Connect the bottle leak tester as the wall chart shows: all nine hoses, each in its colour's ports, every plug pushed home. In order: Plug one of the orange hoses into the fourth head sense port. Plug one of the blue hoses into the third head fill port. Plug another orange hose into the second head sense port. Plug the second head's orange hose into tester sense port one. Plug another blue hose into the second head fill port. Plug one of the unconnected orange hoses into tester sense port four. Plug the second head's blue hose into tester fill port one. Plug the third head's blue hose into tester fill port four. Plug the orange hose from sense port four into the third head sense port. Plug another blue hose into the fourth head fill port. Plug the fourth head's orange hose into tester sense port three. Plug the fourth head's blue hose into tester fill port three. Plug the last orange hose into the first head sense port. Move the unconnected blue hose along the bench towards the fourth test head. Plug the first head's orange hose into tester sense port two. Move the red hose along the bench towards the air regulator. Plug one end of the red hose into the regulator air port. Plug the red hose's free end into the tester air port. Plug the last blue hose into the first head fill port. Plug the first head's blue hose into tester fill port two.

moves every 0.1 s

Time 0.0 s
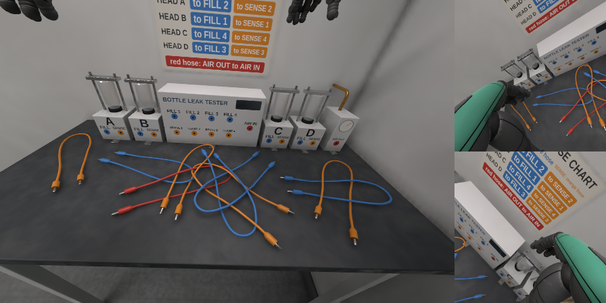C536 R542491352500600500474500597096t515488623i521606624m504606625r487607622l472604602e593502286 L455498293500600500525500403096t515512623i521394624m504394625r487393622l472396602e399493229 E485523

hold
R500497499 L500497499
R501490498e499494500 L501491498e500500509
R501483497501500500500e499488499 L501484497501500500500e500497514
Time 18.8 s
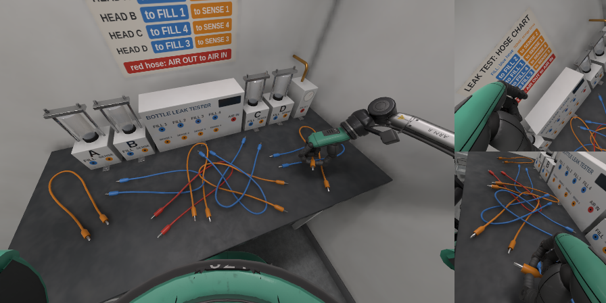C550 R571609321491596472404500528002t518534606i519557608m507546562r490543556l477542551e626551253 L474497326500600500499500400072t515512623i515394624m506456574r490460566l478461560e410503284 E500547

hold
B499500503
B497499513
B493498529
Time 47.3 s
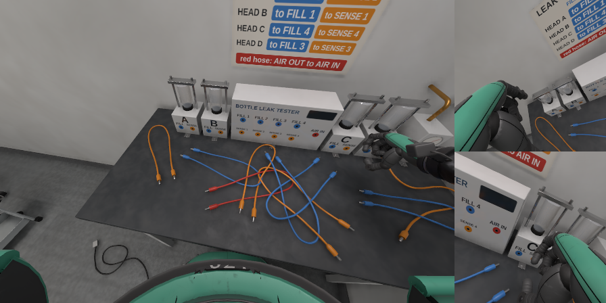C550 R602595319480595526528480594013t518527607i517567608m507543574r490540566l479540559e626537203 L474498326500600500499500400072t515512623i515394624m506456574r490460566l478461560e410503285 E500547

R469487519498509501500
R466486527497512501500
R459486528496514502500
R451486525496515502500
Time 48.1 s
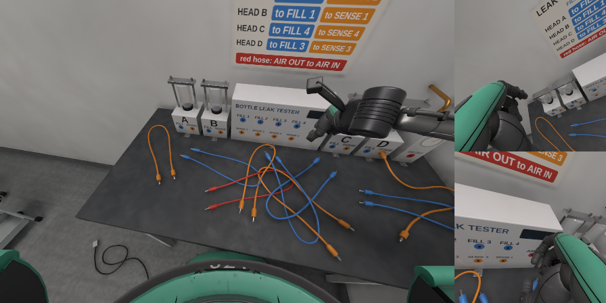C550 R563583333485596523564492576013t518527607i517567608m507543574r490540566l479540559e627531256 L474497326500600500499500400072t515512623i515394624m506456574r490460566l478461560e410503284 E500547

R450488498496516503500
R453490504496514504500
R459493508497511503500
R464494508497509502500e466491535
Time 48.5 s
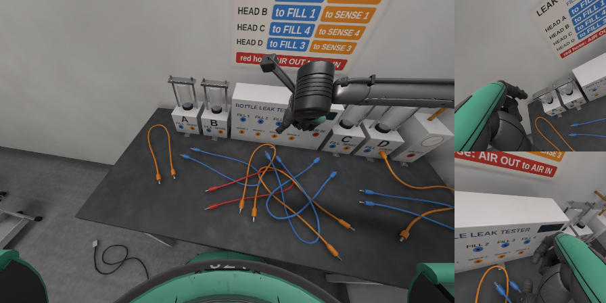C550 R543579334485596522579498561013t518527607i517567608m507543574r490540566l479540559e611526279 L474497326500600500499500400072t515512623i515394624m506456574r490460566l478461560e410503284 E500547

R470495507498506502500
R476497506
R487499503
R496499501500500500500
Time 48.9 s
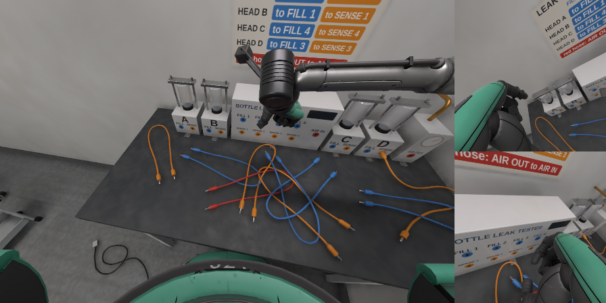C550 R533578336485597521582500557013t518527607i517567608m507543574r490540566l479540559e601524288 L474497326500600500499500400072t515512623i515394624m506456574r490460566l478461560e411503284 E500547

hold
hold
B500500499
B500497493
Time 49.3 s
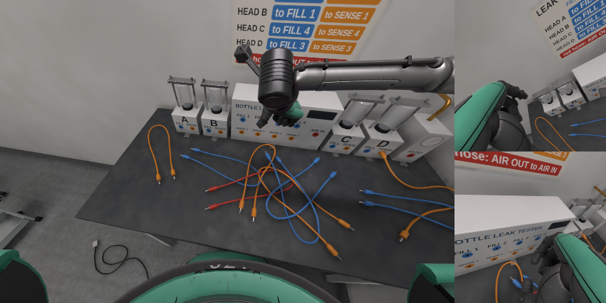C550 R533578336485597521582500557013t518527607i517567608m507543574r490540566l479540559e601524288 L474497326500600500499500400072t515512623i515394624m506456574r490460566l478461560e410503284 E500547

B501491480
B502485465
B502480452
B501475442
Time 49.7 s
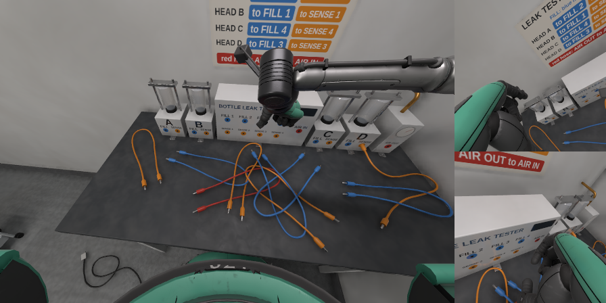C550 R533578336485597521582500557013t518527607i517567608m507543574r490540566l479540559e602524288 L474497326500600500499500400072t515512623i515394624m506456574r490460566l478461560e411503284 E500547

B501471434
B502469428
B502469426
B501469428
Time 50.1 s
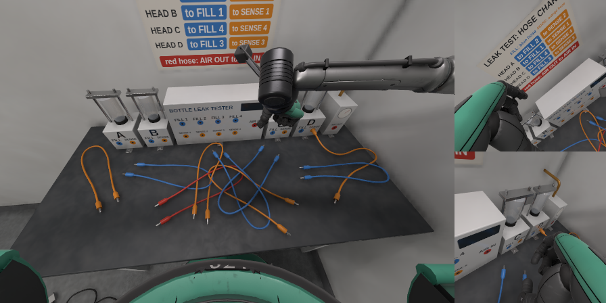C550 R533578336485597521582500557013t518527607i517567608m507543574r490540566l479540559e601524288 L474497326500600499499499400072t515512623i515394624m506456574r490460566l478461560e410503284 E500547

B501471432
B501474439
B501479449
B502484462
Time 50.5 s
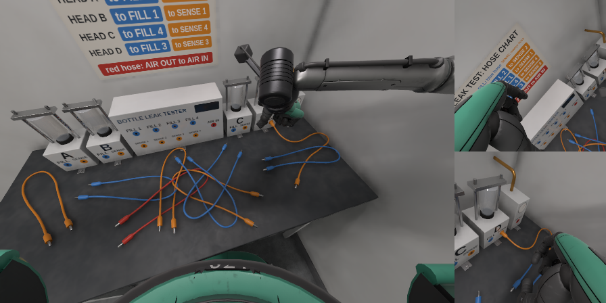C550 R533578336485597521582500557013t518527607i517567608m507543574r490540566l479540559e602524286 L474497326500600499499499400072t515512623i515394624m506456574r490460566l478461560e412503286 E500547

B501490476
hold
hold
R499499500 L497502499 B500500500
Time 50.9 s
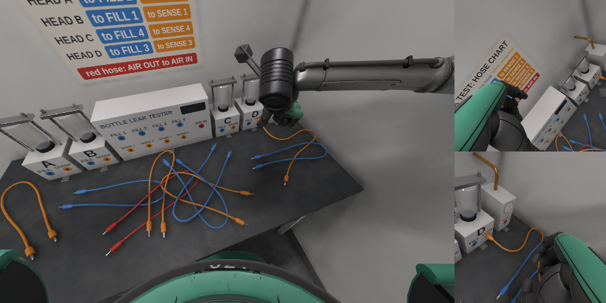C550 R533578336485597521582500557013t518527607i517567608m507543574r490540566l479540559e601524288 L474497326500600500499500400072t515512623i515394624m506456574r490460566l478461560e410503284 E500547

R511499504 L502513504500496499500t500494502i500505502e495499496
R525500509 L508527508500491497500t500489502i500511502e491499493
R536500513 L510538509500487496500t500489501i500511501e488500491
R540500515 L508547510501484495500t500490499i500512496e488498489
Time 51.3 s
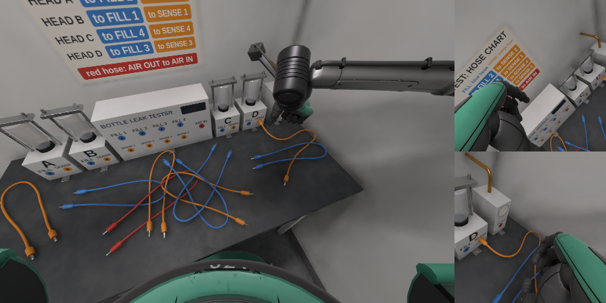C550 R542578340485597521582500557013t518527607i517567608m507543574r490540566l479540559e607525283 L476508329503600500511499401057t515502625i515405626m506456574r490460566l478461560e407503282 E500547

R543499517 L506554509501482494500t500492495i500510491e491501493
R545498518 L505559509502481494500t500490490i501512484e494510501
R544499517 L506561509502480494500t501488484i501511487e498516508
R542500516 L507561509503479494500t501490487i501510492e503518512
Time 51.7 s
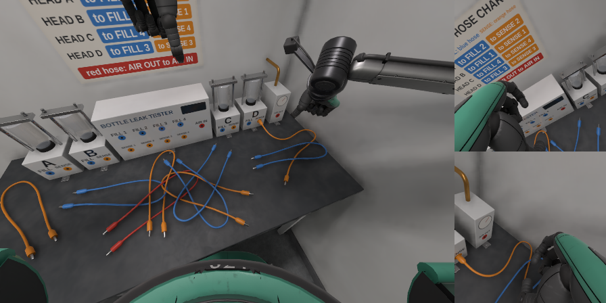C550 R561577347485597521582501557013t518527607i517567608m507543574r490540566l479540559e617526273 L479533333511599504538500408034t516488614i516422610m506456574r490460566l478461560e405506282 E500547

R537500514501500499500 L508561509503479494500t501489492i501510498e507518514
R532500512 L507561509504479494500t500490497i500506499e510520516
R527499510 L506560508504480494500t500496499i500505500e514522517
R522499508 L506561508504480495500e515521517
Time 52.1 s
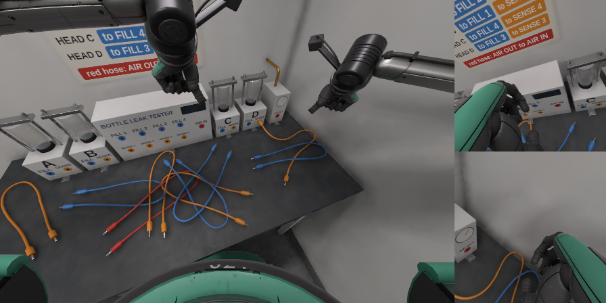C550 R575577353485597522582500557013t518527607i517567608m507543574r490540566l479540559e621528266 L483559337517598514565500424018t517476606i517431608m506456574r490460566l478461560e408515288 E500547

R513500504 L506562508505480496500t500501500
L507560508505480496500t500498500
L506561507505481496500t500497500
R499500500 L506560507505483497500t500499499i500502499e524530514
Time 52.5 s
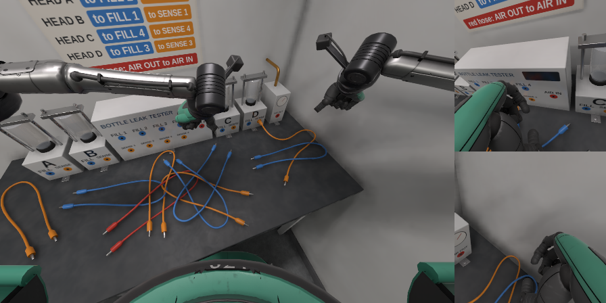C550 R578577354485597522582500557013t518527607i517567608m507543574r490540566l479540559e622528265 L485583341517596524582500443017t517476607i517433608m506456574r490460566l478461560e417527296 E500547

L505556507505485498500t501496499i501505498m500500498r500500498l501499498
L505551506504487498500t500499500i500501500m500501500r499500500l501500500
L504545505503490498500i500498501m500500501
L503540504502493499500t500500501r500500501l500500501
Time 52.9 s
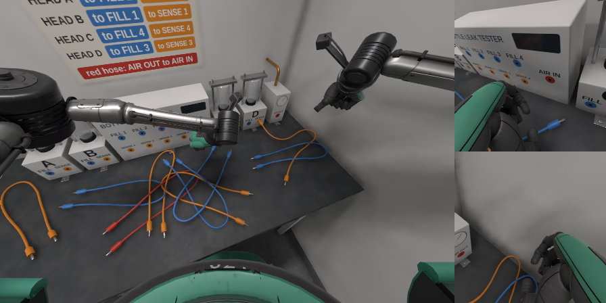C550 R578577354486597522582499557013t518527607i517567608m507543574r490540566l479540559e622528265 L487608344514593534593500463013t517473606i518435608m507457574r490460566l479461559e426540300 E500547

L502533503
L502526502501499499500
L501515501
hold
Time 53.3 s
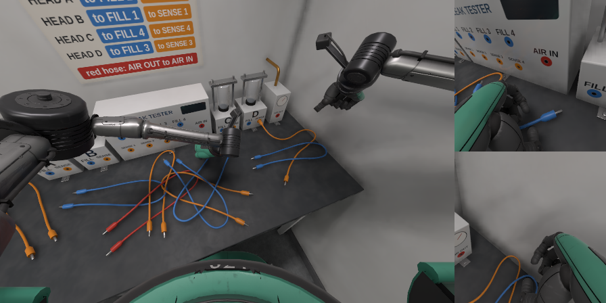C550 R578577354486597522582499557013t518527607i517567608m507543574r490540566l479540559e622528265 L488620345513593536594500466013t517473607i518433608m506456575r490460566l479461560e430547300 E500547

hold
hold
hold
hold
L501501504
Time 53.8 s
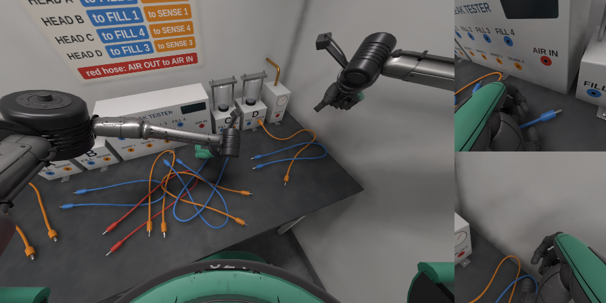C550 R578577354486597522582499557013t518527607i517567608m507543574r490540566l479540559e622528265 L488620346513593536594500466013t517473607i518433608m506456575r490460566l479461560e430547300 E500547

L502505512
L502509516
L502513515500500501500
L502516511
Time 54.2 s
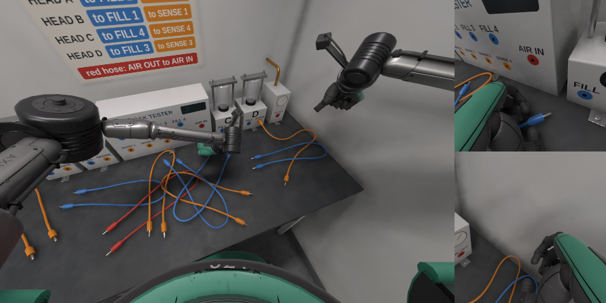C550 R578577354486597522582499557013t518527607i517567608m507543574r490540566l479540559e622528265 L489624352512593535594500466014t517473607i518433608m506456575r490460566l479461560e433549300 E500547

L501516507
L500513504
L500507501
L499504500
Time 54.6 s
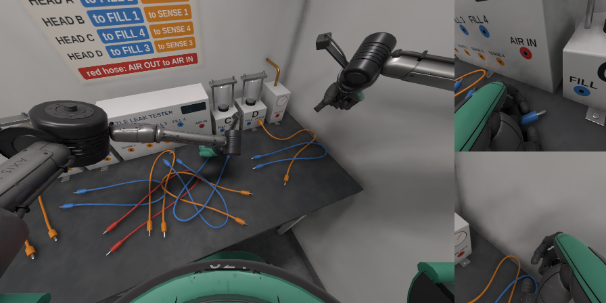C550 R578577354486596522582499557013t518527607i517567608m507543574r490540566l479540559e622528265 L490628354512593536594501466013t518472606i518433608m506456575r490460566l479461560e435552300 E500547

L499503500
L499502500i499499500
Lt499501501
Lt500495500i500504500
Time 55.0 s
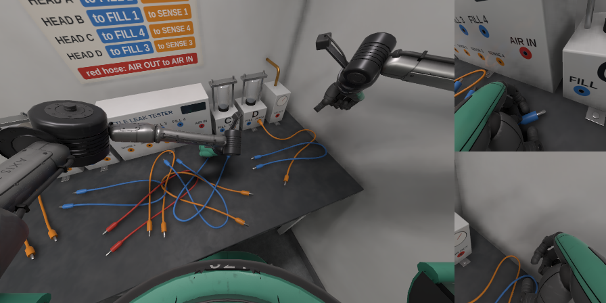C550 R578577354486597522582499557013t518527607i517567608m507543574r490540566l479540559e622528265 L489628353513593536594500466013t518472606i517433607m506456575r490460566l479461560e435552300 E500547

L499501500
Li501505500
Li501504501
Li500504501
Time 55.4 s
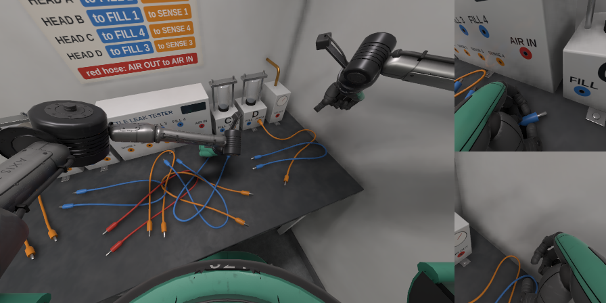C550 R578577354486597522582499557013t518527607i517567608m507543574r490540566l479540559e622528265 L489628353512593536594500466006t518468606i518439607m506456575r490460566l479461560e435552300 E500547

L500501500t499499501i500504501
R500500500 Lt499497500i500505500
Lt500497499i500504498m500500499
Lt501488494i502511493m500500497r500500497l500500498
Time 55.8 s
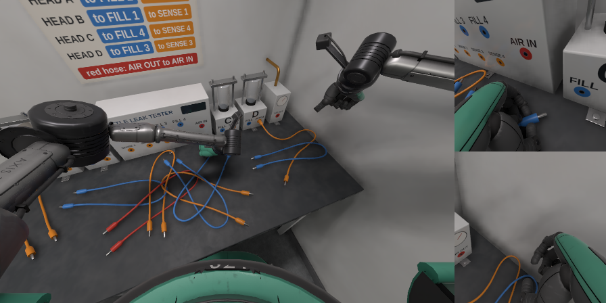C550 R578577354486597522582499557013t518527607i517567608m507543574r490540566l479540559e622528265 L489628354512593536594501466003t517467606i518442608m507456574r490460566l479461560e435552300 E500547

Lt503480488i504518487l501500497
Lt503479487i505520486m500500497r500500497
Lt503478487i505520487m500500497r500500497l501499497
Lm500500497r500500497
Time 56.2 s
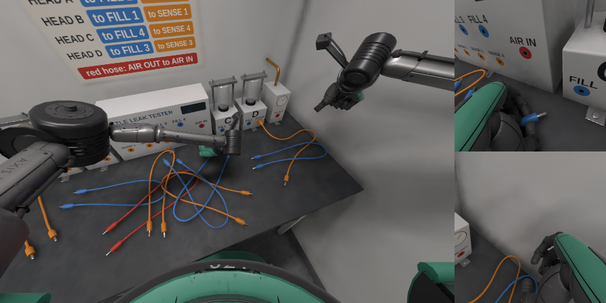C550 R578577354486597522582499557013t518527607i517567608m507543574r490540566l479540559e622528265 L489628353512593536594501466000t518465605i519443607m507456570r490460562l479460556e435552300 E500547

Lm500500497r500500497l500500498
Li505521486m500500497r500500497l500500498
L500496500
L500489500t503478486m500500497r500499498l500499498
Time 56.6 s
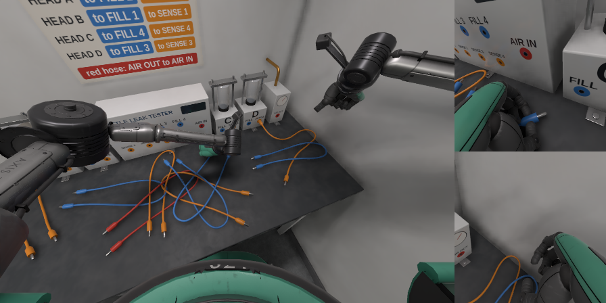C550 R578577354486597522582499557013t518527607i517567608m507543574r490540566l479540559e622528265 L489627353512593535594501466000t518465606i518443607m507456566r490460559l479460553e435552300 E500547

L503483499499496498500t503480487i505519487m500500497r500499498l500499498
L507482497498491496500t502484490i503516490m500500497r500499498l500499498
L512485495498486493500t501488493i502512493m500500497r500499498l500499498
L516490494498482491500t501491495i502510495m500499498
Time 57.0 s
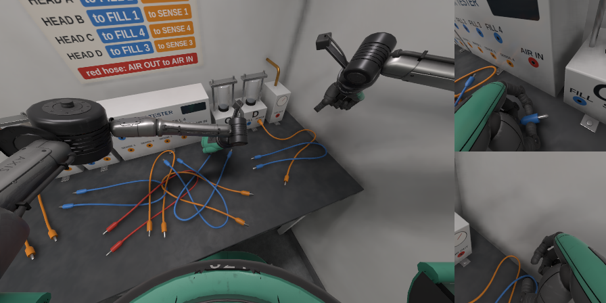C550 R578577354486597522582499557013t518527607i517567608m507543574r490540566l479540559e622528265 L492621352514593535597494478001t517465606i522443608m507456563r490459556l478459551e436551300 E500547

L519495493498479490500r499499499
L522498493498478489500t503488493i496510494r499498500e519530493
L521499496500479489500t504486492i500513492m500500501e520550484
L517501498501480490500t504484490i503515491e523553478
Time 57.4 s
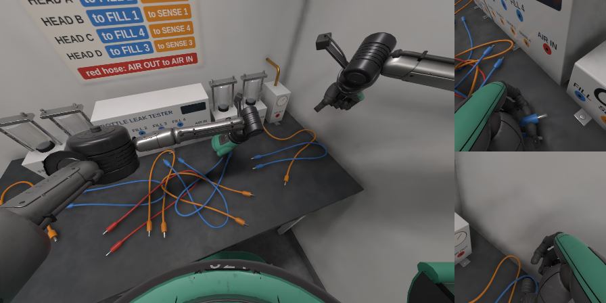C550 R578577354486597522582499557013t518527607i517567608m507543574r490540566l479540559e622528265 L501619350517591538597478509002t517465606i519443607m507455562r490457556l478458550e444563297 E500547

L512502502501482491500t504481488i503517489e525542478
L509503507502484493500t504479487i503519487e524529482
L504503510502488495500t504478485i504520486e519516488
L500502513502492496500e511506495
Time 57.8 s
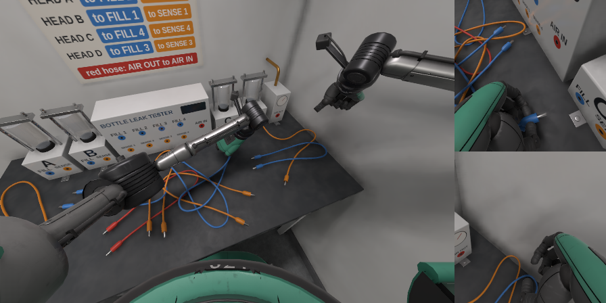C550 R578577354486597522582499557013t518527607i517567608m507543574r490540566l479540559e622528265 L505621353517589543589467532001t518465605i519443607m507455563r490457556l478458550e454576290 E500547

L498501512502495498500t504479487i504519488
L499501505501498499500t503483491i503515491m500499499r500499499l500499500
L500499501t502488494i502511494m500499498r500499498l500499499
Lt502490494i502509495m500500499r500500499
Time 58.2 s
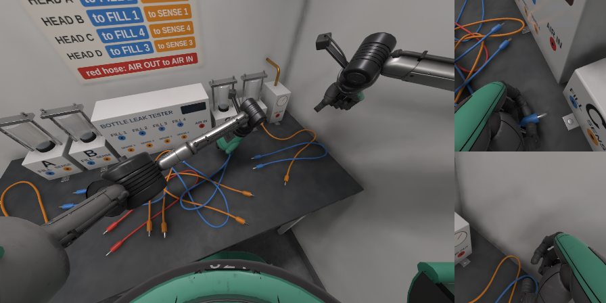C550 R578577354486597522582499557013t518527607i517567608m507543574r490540566l479540559e622528265 L505621355517588544588466534002t518465606i519443608m507454562r490456555l478458550e455576290 E500547

Ll500500501
Lm500500501
hold
hold
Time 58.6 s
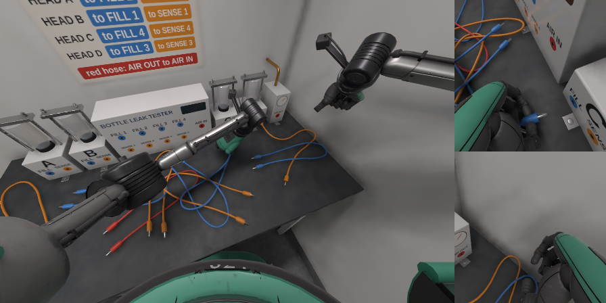C550 R578577354486597522582499557013t518527607i517567608m507543574r490540566l479540559e622528265 L505621355517588544588466534002t518465605i519442608m507454562r490457555l477458551e455576290 E500547

hold
hold
hold
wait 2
L497500507498499500500
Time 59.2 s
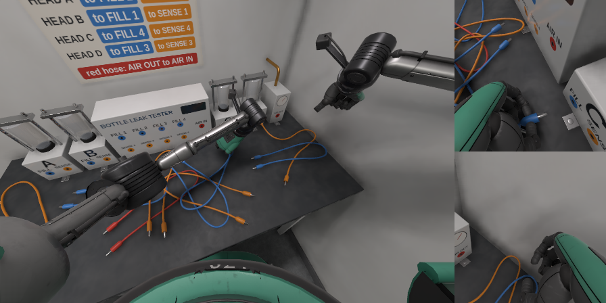C550 R578577354486597522582499557013t518527607i517567608m507543574r490540566l479540559e622528265 L505621355517588544588466534002t518465605i519442608m507454562r490457555l477458551e455576290 E500547

L495500514497497499500e505488507
L494500517496496498500e505483510
L494500516496497498500e505483510
L495500513t502489495i501511494r500500501l501501500e504486507
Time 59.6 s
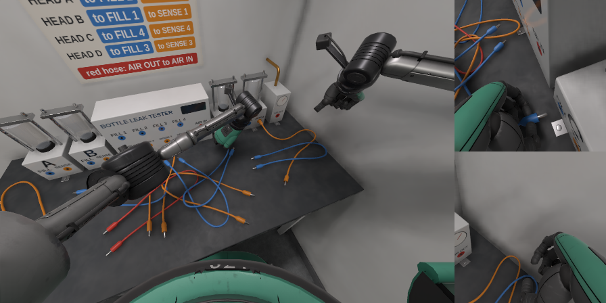C550 R578577354486597522582499557013t518527607i517567608m507543574r490540566l479540559e622528265 L503621361517590541586466539002t518465605i519442608m507454562r490457555l477458551e458570293 E500547

L495499511t502490495i501510494e503490506
L496499509500500500500i502510495e502491505
L497500508e502492504
L498499507e502492503
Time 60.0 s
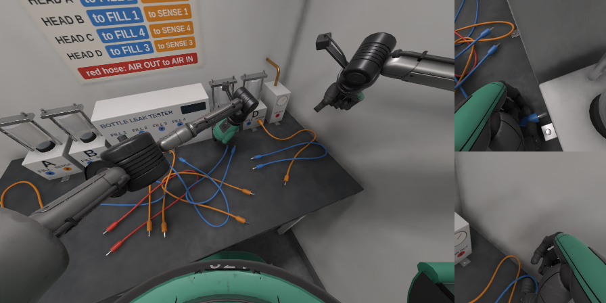C550 R578577354486597522582499557013t518527607i517567608m507543574r490540566l479540559e622528265 L501621366517590540585466540002t518465605i518443608m507454562r490457556l478458551e459566295 E500547

L498499506e502493503
hold
Lt502489495i502511494
L499500501t503486493i503513492
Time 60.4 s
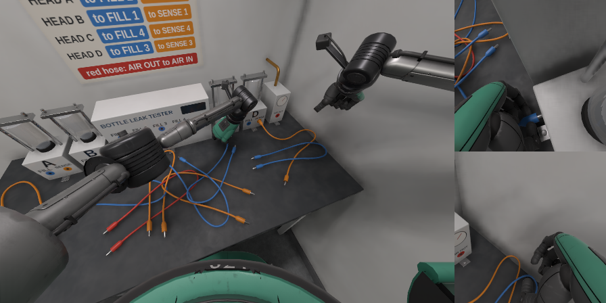C550 R578577354486597522582499557013t518527607i517567608m507543574r490540566l479540559e622528265 L500621367517590540585466540002t518465605i518442608m507454562r490457556l478458551e459564296 E500547

Lt502489495i502511494
Lt503485492i503514491
L498500502501500501500t503483491i504516490
L498500504503500501500t503481489i504518488
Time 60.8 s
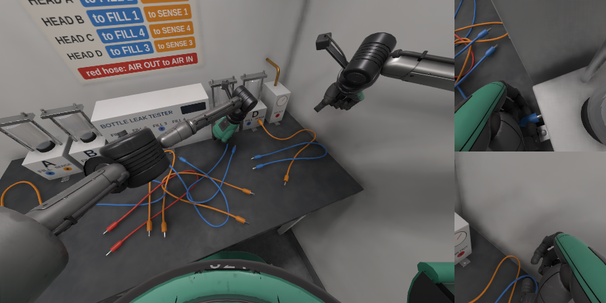C550 R578577354486597522582499557013t518527607i517567608m507543574r490540566l479540559e622528265 L500621367517590540585466540002t518465605i518443607m507454562r490457556l478458551e459564296 E500547

L498499506503500501500t504479487i505520486e500495502
L498499507t504478486e501492503
L498499508e503491503
L498500508e504493503
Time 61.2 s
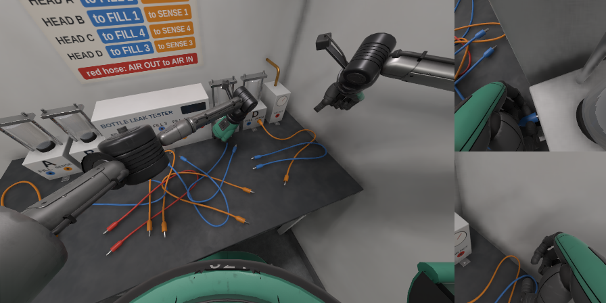C550 R578577354486597522582499557013t518527607i517567608m507543574r490540566l479540559e622528265 L500621369516589543586466539001t517464605i518442607m507454562r490457556l478458551e459562297 E500547

L498499509e504492502
L498499509e504493502
L498499509e505493502
L498501509t504480487i505522485e505493501
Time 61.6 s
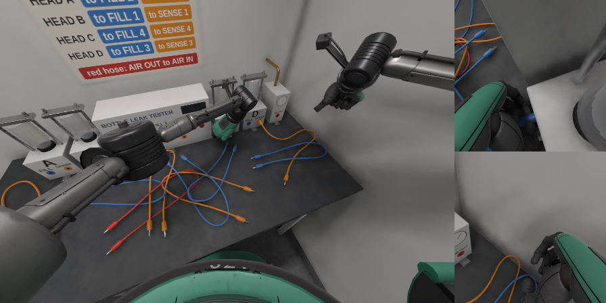C550 R578577354486596522582499557013t518527607i517567608m507543574r490540566l479540559e622528266 L500621370516589543586466539000t516463605i518442608m507454562r490457556l478458551e460560298 E500547

L498500509e504494501
L499500506500500500500
L499500503
L499500499
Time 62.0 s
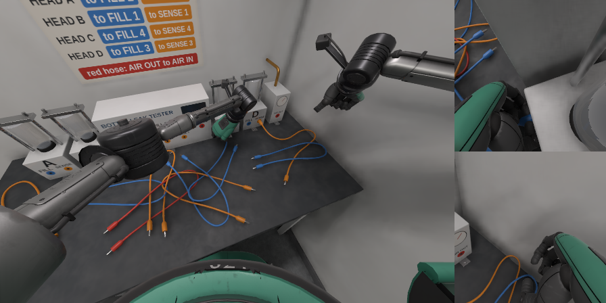C550 R578577354486596522582499557013t518527607i517567608m507543574r490540566l479540559e622528265 L500621371516589543585466539000t516463605i518442608m507454562r490457556l478458551e460559298 E500547

L500500497
L501500495e497507498
L501500495t503482488i504519487r500500499e499508497
Lt502483489i504517489
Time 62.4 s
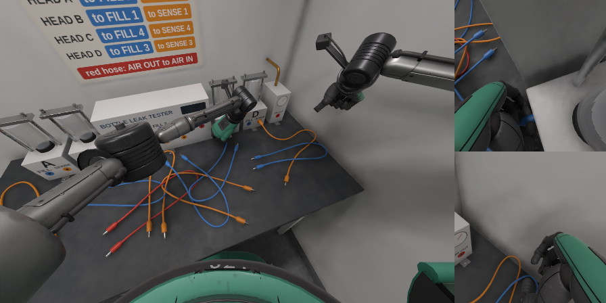C551 R578578354486597522582500557013t518527607i517567608m507543574r490540566l479540559e622528264 L500621369516589543586466539001t518464606i519443607m507454562r490457556l478458551e458561297 E500547

Lt502480487i504519487
Lt503478485i505521485
R500499498 Lt502481488i504518488
R500499489 L501500497t501491496i502508496
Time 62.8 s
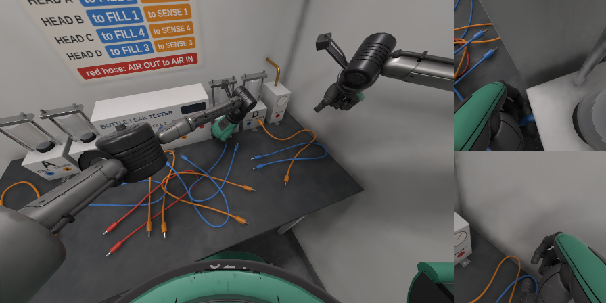C550 R578578354486597522582499557013t518527607i517567608m507543574r490540566l479540559e622528264 L499621369516589543586466539001t518465606i518443607m507454562r490457555l478459551e458561297 E500547

R501499477 L501500498t500501500i500500501
R501499470 Li499499500
R501500469 L501500499t500502500i499499499
R501501473499500500500 Lt500502500i500499499
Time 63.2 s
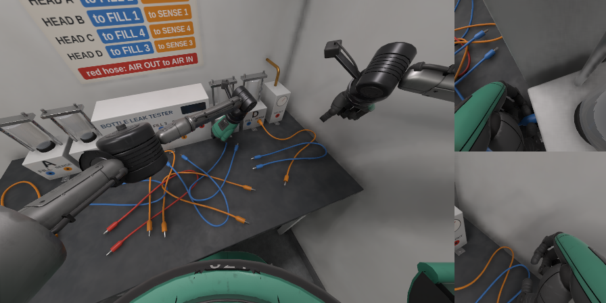C550 R579577343486596522582499557013t518527607i517567608m507543574r490540566l479540559e626530257 L500621369516589543586466539005t518467606i518440608m507454562r490457555l478459551e459561297 E500547

R500501477 Lt500505499i500496499m500500501r500500501
R500500485 Lt499507500i499492499m500501505r500501502l500501501
L500499499t500505501i499493500m500502507r500502506l501502505
L502495495i499497501m500502507r500503505l500501504
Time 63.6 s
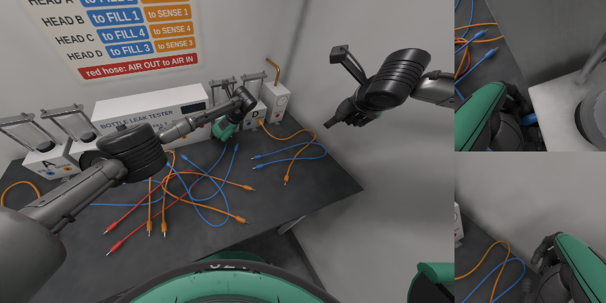C550 R579578336486597522582500557013t518527607i517567608m507543574r490540566l479540559e628531252 L500621369516589543586466539015t518474606i517433607m507456568r490459560l478460554e459561297 E500547

L503490489m500500506r500501506l501501506e494509497
L505486482499504502500m500500505r500501505e490511497
L507484477499510504500t499499500r500499503l501501504e487506499
L509484473498517506500r500500502l500500502e486501501
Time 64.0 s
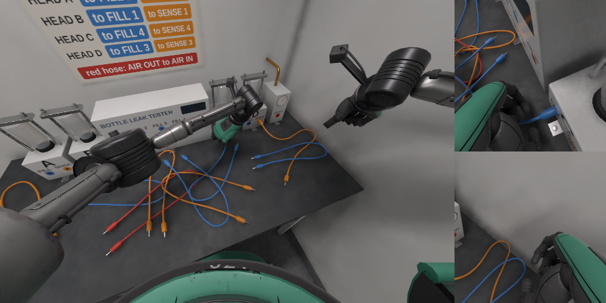C550 R579577336486597521582500557013t518527607i517567608m507543574r490540566l479540559e628531252 L503615361517590541590469530014t517473607i517433608m507457574r490459565l479461559e454565296 E500547

L510483470497522508500e486498502
L510483469497526511500
L510481471499528512500
L510479474500527511500e489482507
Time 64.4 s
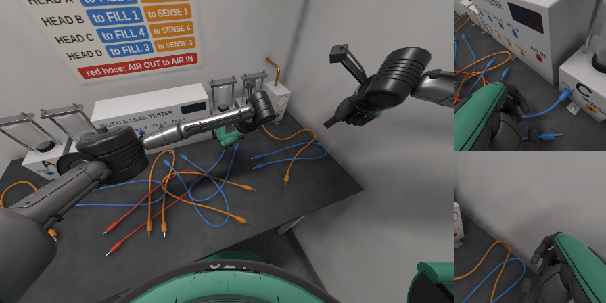C550 R579577336486597521582500557013t518527607i517567608m507543574r490540566l479540559e628531252 L507607348517593532599484494014t517473607i517433608m507457574r490460566l479461560e448563297 E500547

L508480476500525511500e490474510
L506481479500523510500e492474508
L506482481501520508500e494478506
L506483483501515506500e497478505
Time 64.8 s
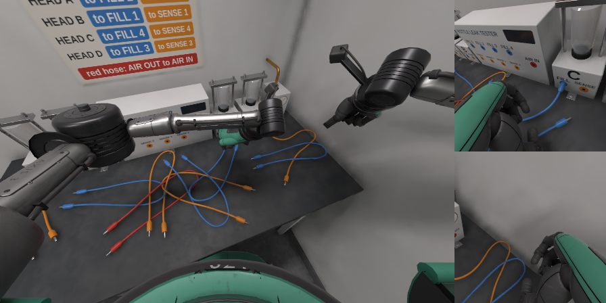C550 R579578336486597521582500557013t518527607i517567608m507543574r490540566l479540559e628531252 L510599339514595529593497463014t517473607i517433608m507457574r490460566l479461560e444553300 E500547

L505487483500510504500e500481505
L504492489500505502500e501487503
L502497496
hold
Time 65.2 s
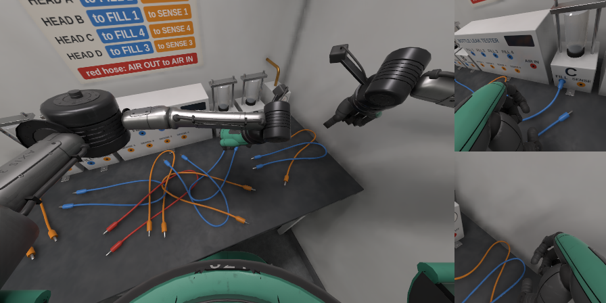C550 R579577336486597521582500557013t518527607i517567608m507543574r490540566l479540559e628531253 L511596335514595528590500457014t517473607i517433608m507457574r490460566l479461560e444547302 E500547

hold
hold
B500502506
B499507518
B498514532
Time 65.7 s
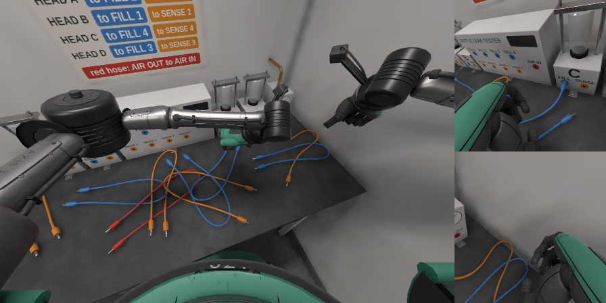C550 R579578336485597521582500557013t518527607i517567608m507543574r490540566l479540559e627531252 L511596335513595528590500457014t517473607i517433608m507457574r490460566l479461560e443547302 E500547

R496499500500500500500 B497519545
B497524556
B496527565
B495529571
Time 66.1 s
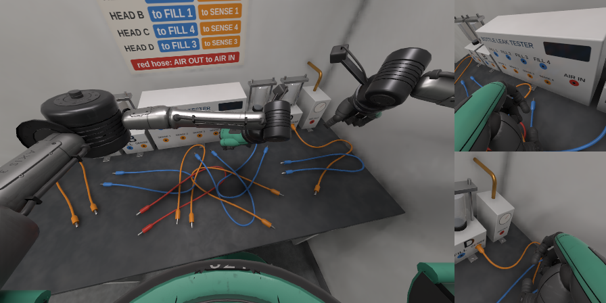C550 R579578336485597521582500557013t518527607i517567608m507543574r490540566l479540559e628531252 L511596335513595528590500457014t517473607i517433608m507457574r490460566l479461560e444547301 E500547

B495530574
B495530573
B495528569
R500499499 B496525561
